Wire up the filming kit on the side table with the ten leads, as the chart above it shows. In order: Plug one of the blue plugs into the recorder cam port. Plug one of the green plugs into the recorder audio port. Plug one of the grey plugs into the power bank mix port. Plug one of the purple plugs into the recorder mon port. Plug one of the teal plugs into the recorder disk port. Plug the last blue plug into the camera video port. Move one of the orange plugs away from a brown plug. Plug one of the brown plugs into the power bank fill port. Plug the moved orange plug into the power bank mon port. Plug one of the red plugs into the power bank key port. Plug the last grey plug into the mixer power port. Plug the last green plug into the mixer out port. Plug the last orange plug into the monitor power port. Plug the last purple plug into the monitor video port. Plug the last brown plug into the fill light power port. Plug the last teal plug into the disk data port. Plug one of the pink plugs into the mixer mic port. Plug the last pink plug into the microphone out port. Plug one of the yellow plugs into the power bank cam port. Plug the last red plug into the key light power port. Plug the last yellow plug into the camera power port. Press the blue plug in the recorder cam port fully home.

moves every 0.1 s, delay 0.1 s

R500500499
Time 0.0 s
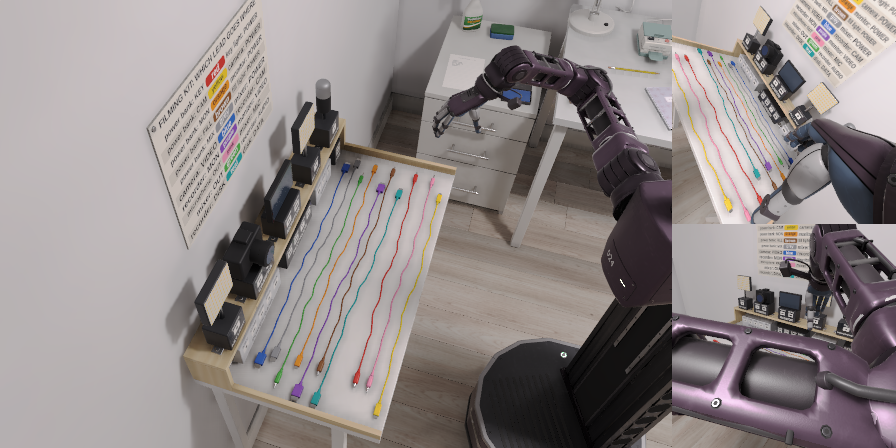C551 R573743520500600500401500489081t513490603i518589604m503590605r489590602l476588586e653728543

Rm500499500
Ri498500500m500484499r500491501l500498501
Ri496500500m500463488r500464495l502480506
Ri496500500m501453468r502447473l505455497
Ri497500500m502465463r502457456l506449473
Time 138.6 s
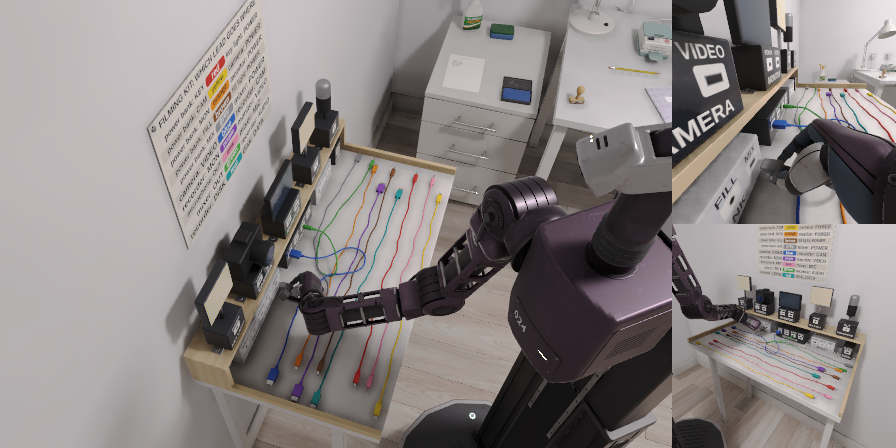C551 R473805448439573531541495591003t513529604i513551605m505538552r491536547l482535544e554753413

Rl502497503
hold
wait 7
R501501501499497506500
R500502502498495510500
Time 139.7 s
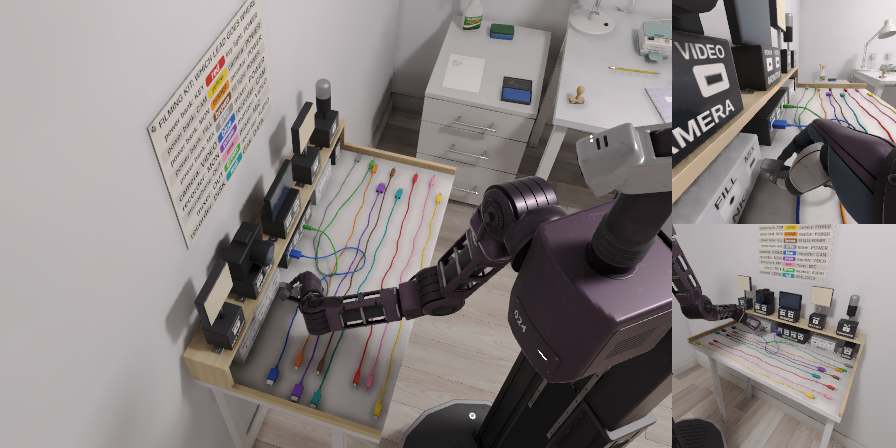C551 R473805448437571530540497592003t513529604i513551605m505538552r491536548l483532546e555753414

R499501502498496508500
R497500501
R497500501
R497500501
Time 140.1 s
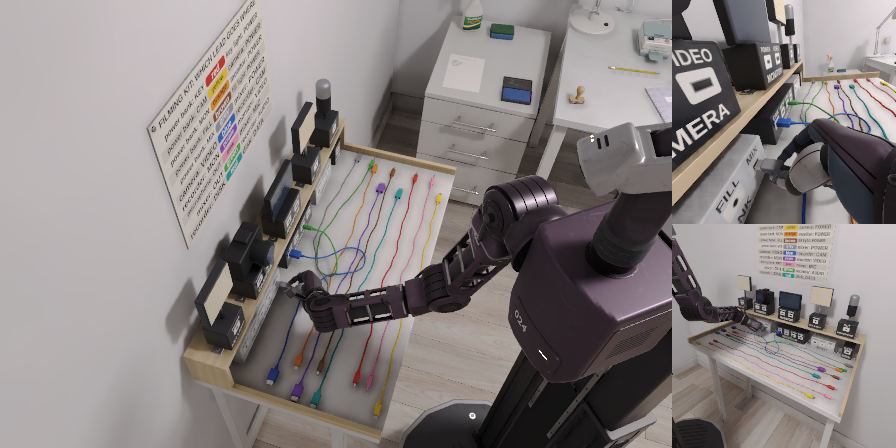C551 R472805449431567526537502593003t513529604i513551605m505538552r491536548l483532546e556753416

R498499500
hold
hold
hold
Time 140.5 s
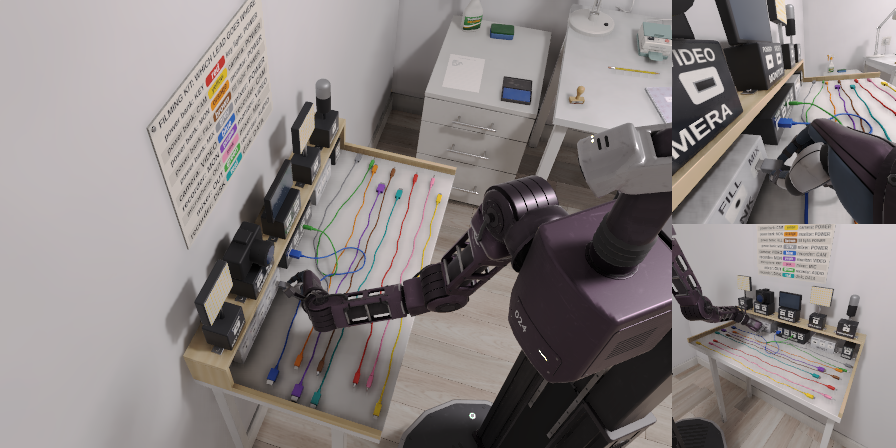C551 R472805449431567526537502593003t512529604i513551605m505538552r491536548l483532546e556753416

R498499500500501500500
R497499500500502500500
R496499500499503501500
hold
R497499500499502500500
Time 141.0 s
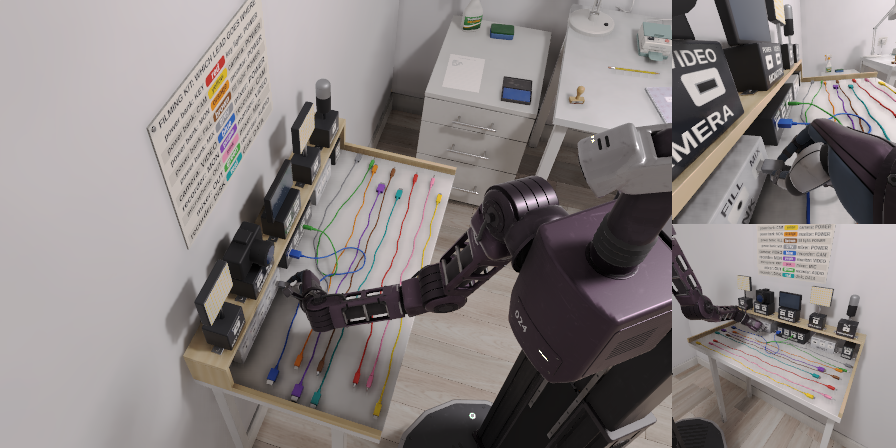C551 R471805450431567528539502592003t511529604i513551605m505538552r491536548l483532546e555753415

R497500500500501500500
hold
hold
hold
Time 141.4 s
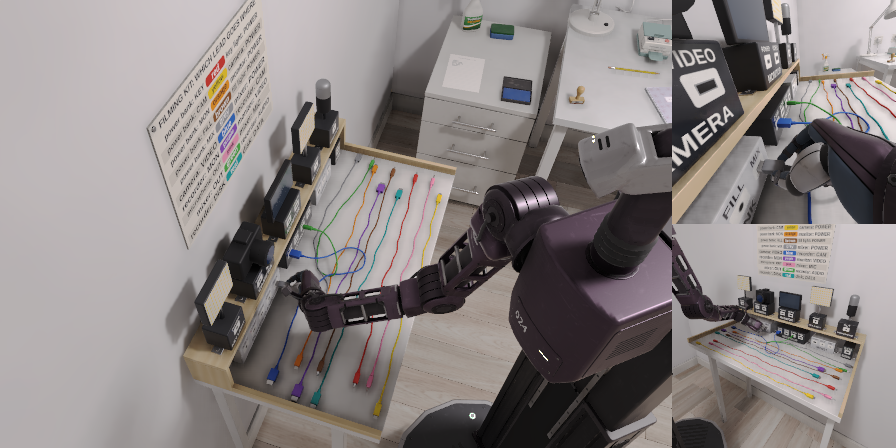C551 R471805450432567529541503591003t511529604i513551605m505538552r491536548l483532546e554752415

R497499500499501501500
R496499500498503501500
R495499500498504501500
R494500500498503501500
